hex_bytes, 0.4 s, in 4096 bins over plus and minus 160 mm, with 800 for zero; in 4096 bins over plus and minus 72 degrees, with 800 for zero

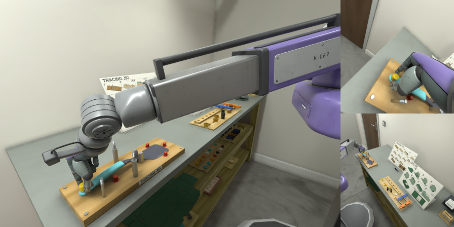R -226 307 339, 0 100 -5, -77 3 64, 9, tips 15 28 122, 15 67 123, 7 36 86, -9 31 77, -18 32 68. Base. Camera 358, 0 32 95, 100 1 0

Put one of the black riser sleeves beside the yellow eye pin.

792806616800800800E6D8008008008008008008008008008008008007FE7FD80E800800800
